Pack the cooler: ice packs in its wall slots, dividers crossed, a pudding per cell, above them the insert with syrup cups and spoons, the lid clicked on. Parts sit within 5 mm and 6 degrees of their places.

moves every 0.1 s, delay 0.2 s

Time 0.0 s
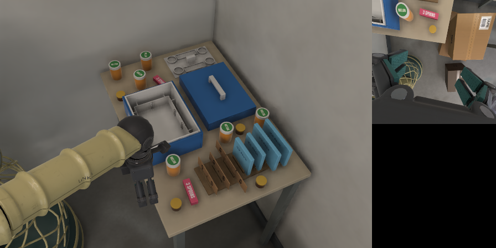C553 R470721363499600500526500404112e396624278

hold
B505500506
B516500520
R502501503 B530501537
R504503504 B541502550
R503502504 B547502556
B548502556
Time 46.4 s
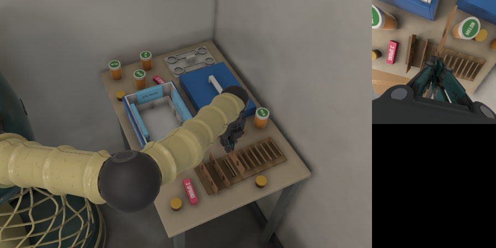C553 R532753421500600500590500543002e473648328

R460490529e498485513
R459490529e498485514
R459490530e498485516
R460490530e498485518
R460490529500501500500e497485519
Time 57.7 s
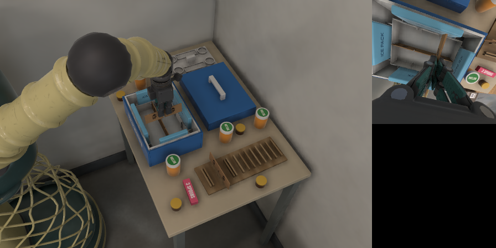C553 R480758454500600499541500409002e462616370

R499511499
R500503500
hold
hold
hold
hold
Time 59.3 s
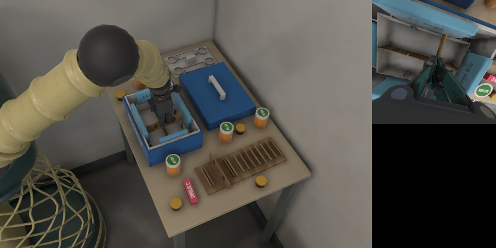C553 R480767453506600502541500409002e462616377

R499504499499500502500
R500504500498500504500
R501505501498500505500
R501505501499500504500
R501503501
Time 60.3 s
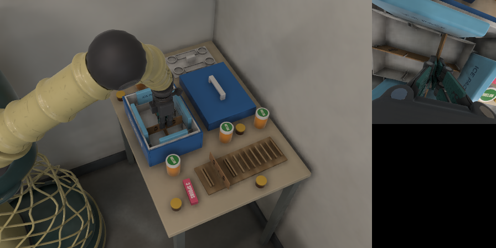C553 R480772453500600500541500409002e467621378

R500508500
hold
hold
hold
hold
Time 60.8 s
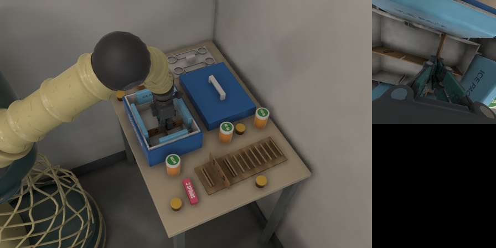C553 R480775453500600500541500409002e468623379

R500505500
R499510501
R500511501
R500509500499500500500
R500505500
hold
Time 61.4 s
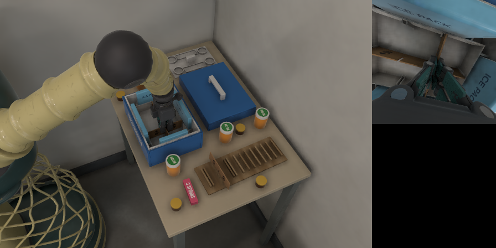C553 R480779453500600500541500409002e469624382

hold
hold
R500500500500500499510
R500500500500500500508
hold
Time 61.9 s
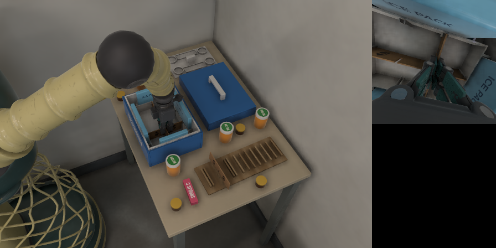C553 R480779453500600500541500409002e469625382

hold
R499495500
R499487500e496494491
R500475500e493489483
R500463500e489484476
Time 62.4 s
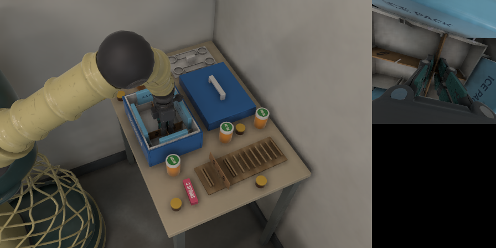C553 R480778453500600500541500409014e469624380

R499456500e486482473
R499455499500499500500e485483473
R505461495500494500500e490490469
R514470488500487500500e497501464
R524484480499480500513e505513460
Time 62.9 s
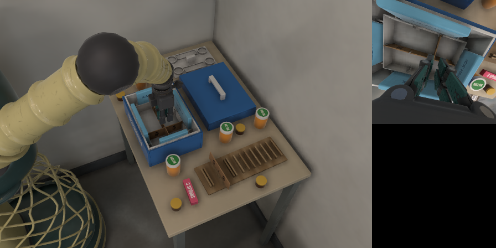C553 R480756453500600500542500409014e462615365

R531497474499473500500
R534505471499469501500
R536508469499468500500e512530461
R536508468500467500500e510531461
R536508468500466500500e507529464
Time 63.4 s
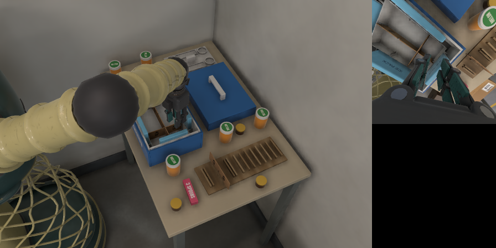C553 R496752440500600500579500439027e466628343

R536507468499466499500e505528468
R536508469499466499500e504527471
R536508469500467499500e503526474
R536507469500468499500e502524477
R532512472499471499500e503522483
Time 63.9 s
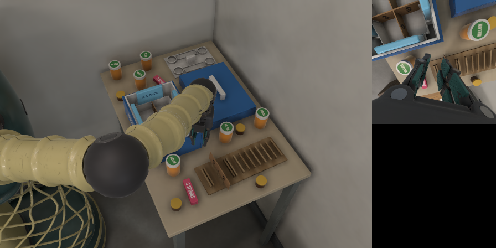C553 R516756422499600500600501499027e469644324

R525519479499476499500e505520490
R516522486499484499500e506516496
R508520494500492499500
R502513499
R499505501
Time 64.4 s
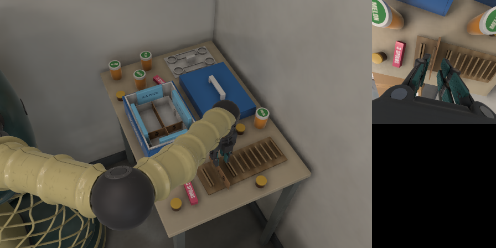C553 R530765410500600500591500542027e471654319

hold
hold
R500500500
R500505500
R499512501499500500500
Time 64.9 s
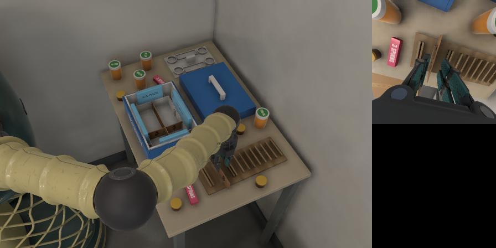C553 R530767410500600501591499542027e472654320

R499518501
R500522501
R499522500e506511504
R499518500
R500511500
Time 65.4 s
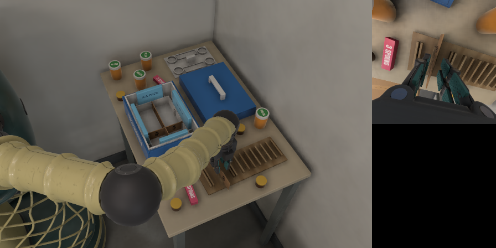C553 R530777410500600499591500542027e475657323

R500504500
hold
hold
R499499501500500501473
hold
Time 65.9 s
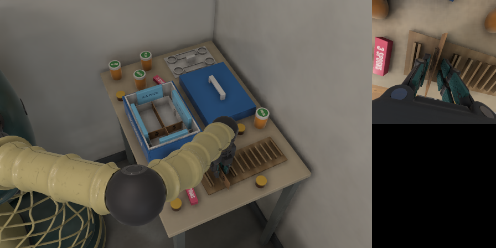C553 R530781409500600500591500542027e475659324

hold
hold
hold
R500500500
hold
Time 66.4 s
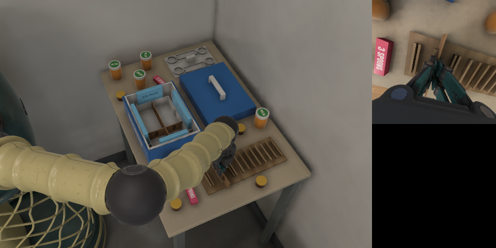C553 R530781410499600500591501542002e476659324

hold
R500491500
R500481500
R499469501
R498461501e490488490
R497454503500501500500e488486489
R495452506500504500500e488482493
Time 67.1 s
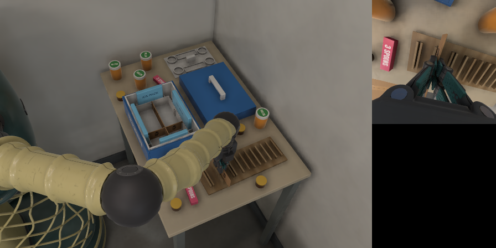C553 R530771410500600500591500542002e472654320

R486457515499511500500e491478503
R476466526499518500500
R469478534500524500500
R465487537500527501500e499475527
R463492538500528501500e499476530
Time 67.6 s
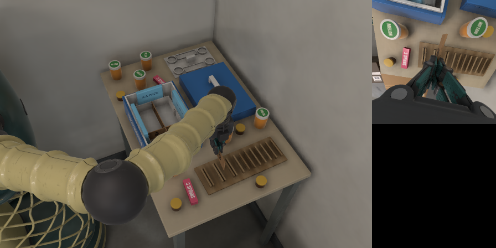C553 R522749418501600500597500522002e467641324

R464493538501529500500e498475533
R464492539501529500500e496474535
R463492539501528501500e495474537
R463493538500528501500e493474539
R464492538500528500500e490473541
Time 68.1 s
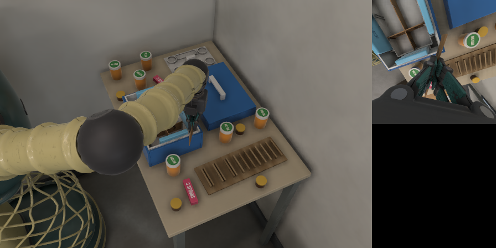C553 R502744439500600499595500468002e465626343

R463492539501528500500e488473543
R463493539501529500500e486474544
R464496537501528500500
R467503534501526501500
R475519527501520501500
